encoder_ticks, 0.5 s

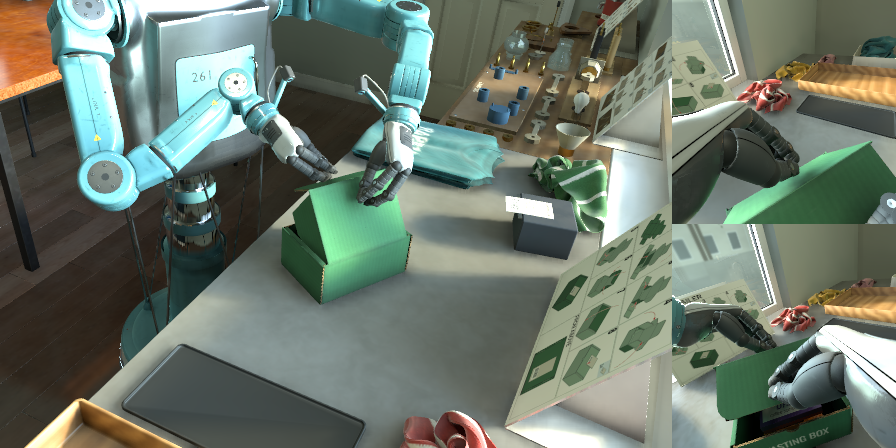R joints 44 20 -63 129 -12 -95 126, 482 -13 181, 55 61 -57, 75 -67 0, 0, tips 15 41 125, 22 51 126, 5 50 125. L joints 92 25 -93 80 91 -35 44, 583 -25 177, -21 -54 -82, -93 36 0, 0, tips 15 -41 124, 21 -51 125, 4 -50 125. Torso joints 314. Base. Camera 1117 -706 688, -55 63 -55, 72 69 8
2551,2271,1332,3513,1914,963,3485,0,15,41,125,22,51,126,5,50,125,3099,2328,985,2953,3086,1654,2547,0,15,-41,124,21,-51,125,4,-50,125,314,0,0,2048

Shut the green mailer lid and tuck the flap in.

2523,2209,1286,3412,1792,909,3570,0,16,44,123,21,48,125,4,49,125,3091,2350,968,3004,3045,1675,2590,0,15,-43,123,21,-49,124,4,-50,125,314,0,0,2048
